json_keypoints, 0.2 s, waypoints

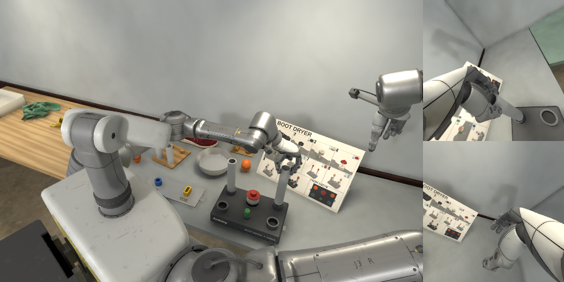R 721 -292 519, 0 0 -100, 100 -8 0, 69, tips 12 8 134, 26 93 135, 7 94 135, -11 43 71. L 674 -59 280, 0 0 -100, -73 69 0, 28, tips 15 -28 134, 26 -71 136, 7 -73 135, -11 -46 60. Base. Camera -64 -377 993, 58 55 -60, 69 -73 -1
{"right": {"points": [720.4, -292.4, 638.7, 676.2, -288.8, 518.6, 765.4, -296.1, 518.9], "thumb": [11.6, 7.8, 134.0], "index": [26.1, 93.4, 135.4], "middle": [6.7, 93.6, 135.3], "ring": [-10.8, 43.5, 71.4]}, "left": {"points": [673.7, -59.6, 399.9, 656.3, -42.8, 280.0, 690.9, -75.6, 279.8], "thumb": [14.9, -28.0, 134.1], "index": [25.6, -70.6, 135.7], "middle": [6.6, -73.1, 135.3], "ring": [-10.9, -46.4, 60.0]}, "base": [0.0, 0.0, 0.000]}

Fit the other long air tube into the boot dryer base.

{"right": {"points": [720.7, -292.3, 638.6, 676.6, -289.4, 518.6, 765.1, -296.2, 518.7], "thumb": [11.9, 7.8, 134.0], "index": [26.0, 93.5, 135.4], "middle": [6.6, 93.3, 135.3], "ring": [-10.8, 43.3, 71.2]}, "left": {"points": [673.4, -57.8, 400.7, 661.7, -46.7, 280.7, 685.8, -69.6, 280.8], "thumb": [16.8, -51.2, 127.2], "index": [23.8, -59.2, 132.4], "middle": [6.0, -62.8, 131.8], "ring": [-10.8, -46.3, 60.3]}, "base": [-0.1, 0.0, 0.000]}
